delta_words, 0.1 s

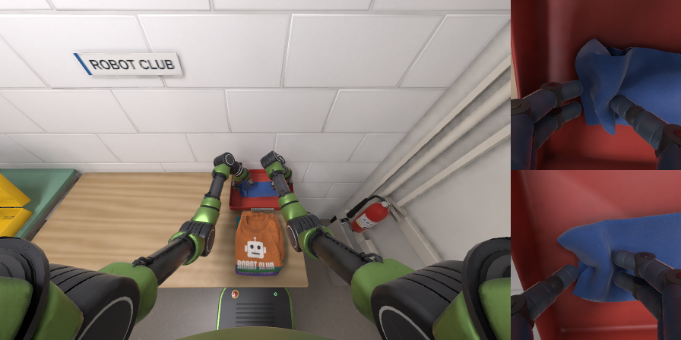R 142 815 513, 0 100 0, -100 0 -3, 34, tips 0 -26 145, 12 25 147, -12 24 147. L -71 816 509, 0 100 0, 100 0 3, 27, tips 0 24 145, 12 -21 146, -12 -21 146. Base. Head 0 52. Camera 855, 0 79 61, 100 0 0

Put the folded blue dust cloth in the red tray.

R left 1 up 12 tipaway 0 open 1i500501500m500501500 L right 2 up 12 tipnear 1 open 8t500504501i500495501m500495501 B500500500 E500500
